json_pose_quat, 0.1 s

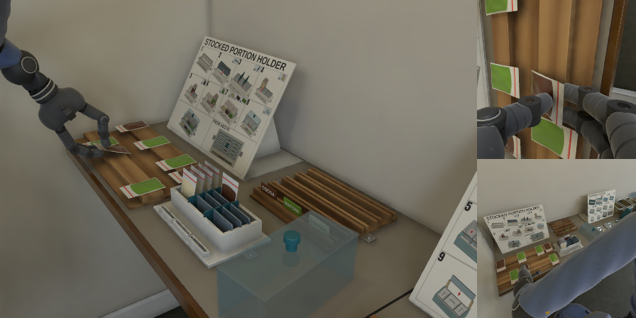R 566 249 48, 54 3 -84, -84 -4 -54, 7, tips 0 -16 177, 15 13 179, -15 14 178. Base. Camera 343 -853 518, 45 78 -44, 86 -50 -1
{"arm": {"position": [0.566, 0.249, 0.048], "rotation": [0.206, -0.695, 0.661, -0.193], "gripper": 0.007, "thumb": [0.000, -0.016, 0.177], "index": [0.015, 0.013, 0.179], "middle": [-0.015, 0.014, 0.178]}, "base": [0.000, 0.000, 0.000]}

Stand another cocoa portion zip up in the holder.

{"arm": {"position": [0.575, 0.249, 0.062], "rotation": [0.196, -0.698, 0.663, -0.186], "gripper": 0.000, "thumb": [0.000, -0.007, 0.174], "index": [0.015, 0.010, 0.177], "middle": [-0.015, 0.009, 0.176]}}
